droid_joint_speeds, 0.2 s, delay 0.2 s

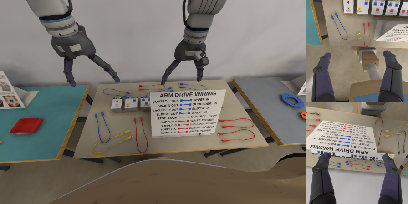R joints 127 17 -104 97 -84 35 77, 376 -165 1274, 0 0 -100, 0 100 0, 126, tips 0 -74 146, 0 74 147. L joints 134 12 -109 90 -82 42 -106, 382 151 1305, 0 0 -100, 0 -100 0, 126, tips 0 75 146, 0 -74 147. Torso joints 690. Base. Head -8 54. Camera 90 -11 1549, 58 -8 -81, -14 -99 0

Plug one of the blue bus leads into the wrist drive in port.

[0.00, 0.00, -0.01, -0.01, 0.00, 0.00, -0.01, 0.00, 0.000, 0.000, 0.000, 0.000, 0.000, 0.000, 0.00, 0.00, -0.01, -0.01, 0.00, 0.00, -0.01, 0.00, 0.000, 0.000, 0.000, 0.000, 0.000, 0.000, 0.000, 0.103, -0.022, -0.13, 0.00, 0.00]
